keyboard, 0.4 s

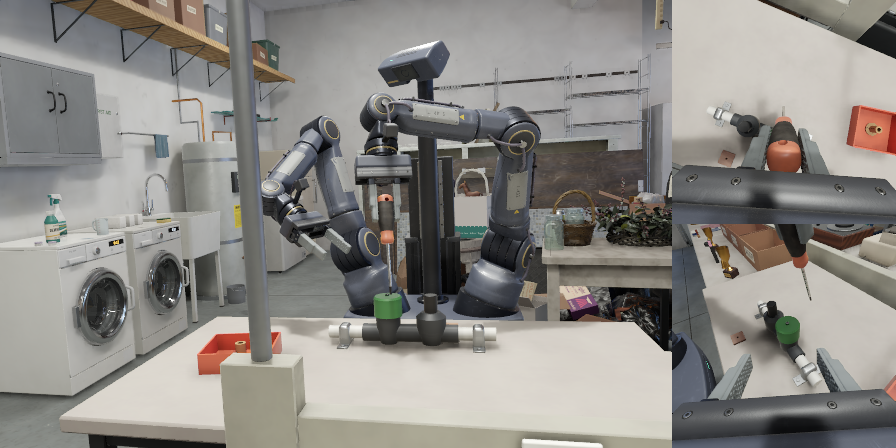R -16 184 1200, 66 53 -53, -63 0 -78, 77. L 94 100 1076, -1 93 -38, -100 -3 -6, 32. Base. Camera 373, -1 10 99, 100 5 0

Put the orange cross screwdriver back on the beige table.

L> f13 s16 k15 e7 j1 x8
